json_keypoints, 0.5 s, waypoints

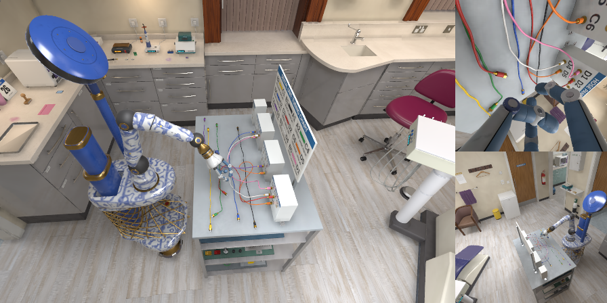R 552 -140 1010, 57 -42 -71, 58 -41 71, 26, tips 0 28 102, 15 9 147, -15 9 147. Base. Camera 496 -793 1968, 6 65 -75, 100 -7 2
{"arm": {"points": [483.0, -89.3, 1094.3, 538.4, -130.3, 993.3, 564.7, -149.0, 1025.8], "thumb": [0.0, 28.3, 102.3], "index": [14.9, 8.7, 146.6], "middle": [-14.6, 8.9, 146.6]}, "base": [0.0, 0.0, 0.000]}

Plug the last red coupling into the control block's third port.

{"arm": {"points": [471.1, -101.2, 1021.0, 518.0, -151.6, 920.1, 540.3, -174.9, 952.4], "thumb": [0.0, 28.0, 101.5], "index": [15.1, 8.6, 146.4], "middle": [-14.6, 8.2, 146.2]}, "base": [0.2, 0.0, 0.000]}
